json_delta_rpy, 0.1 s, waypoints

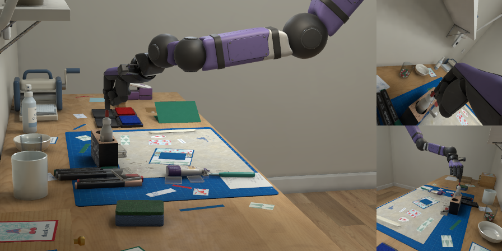R 238 628 900, 23 24 -94, 84 44 32, 0, tips 21 45 80, 18 48 119, 6 37 87, -9 31 78, -19 32 71. Camera -1268 766 1240, 95 -21 -25, -21 -98 2

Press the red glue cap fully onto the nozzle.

{"arm": {"position": {"x": 0.1, "y": -0.3, "z": -2.0}, "rotation": {"roll": -0.6, "pitch": -0.2, "yaw": 0.1}, "thumb": {"thumb_x": -0.6, "thumb_y": 0.1, "thumb_z": -0.1}, "index": {"index_x": 0.2, "index_y": 0.1, "index_z": 0.2}, "middle": {"middle_x": 0.1, "middle_y": 0.0, "middle_z": 0.1}, "ring": {"ring_x": 0.0, "ring_y": -0.1, "ring_z": -0.3}, "little": {"little_x": 0.1, "little_y": 0.0, "little_z": -0.1}}}
